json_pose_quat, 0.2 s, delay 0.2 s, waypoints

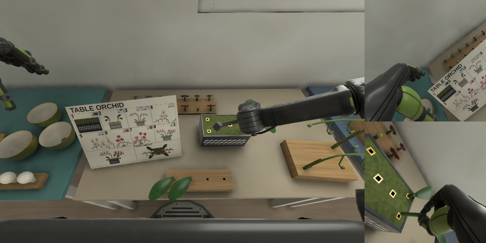R 460 -278 177, 6 -49 -87, 100 -2 9, 0, tips 16 39 123, 16 55 124, 7 45 63, -10 43 56, -22 42 51. L 355 353 460, 0 0 -100, -100 0 0, 96, tips 15 12 123, 21 -106 124, 4 -106 125, -13 -107 122, -28 -104 102. Base. Head 0 54. Camera 95 0 684, 58 0 -81, 0 -100 0
{"right": {"position": [0.460, -0.278, 0.177], "rotation": [0.208, 0.699, 0.667, -0.152], "gripper": 0.000, "thumb": [0.016, 0.039, 0.123], "index": [0.016, 0.055, 0.124], "middle": [0.007, 0.045, 0.063], "ring": [-0.010, 0.043, 0.056], "little": [-0.022, 0.042, 0.051]}, "left": {"position": [0.355, 0.353, 0.460], "rotation": [0.001, 0.707, -0.707, 0.000], "gripper": 0.096, "thumb": [0.015, 0.012, 0.123], "index": [0.021, -0.106, 0.124], "middle": [0.004, -0.106, 0.125], "ring": [-0.013, -0.107, 0.122], "little": [-0.028, -0.104, 0.102]}, "base": [0.000, 0.000, 0.000], "head": [0.002, 0.948]}

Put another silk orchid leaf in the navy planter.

{"right": {"position": [0.461, -0.279, 0.173], "rotation": [0.208, 0.701, 0.666, -0.150], "gripper": 0.001, "thumb": [0.017, 0.044, 0.122], "index": [0.017, 0.050, 0.123], "middle": [0.006, 0.045, 0.063], "little": [-0.021, 0.041, 0.051]}, "left": {"position": [0.355, 0.353, 0.459]}, "base": [0.000, 0.000, -0.001]}
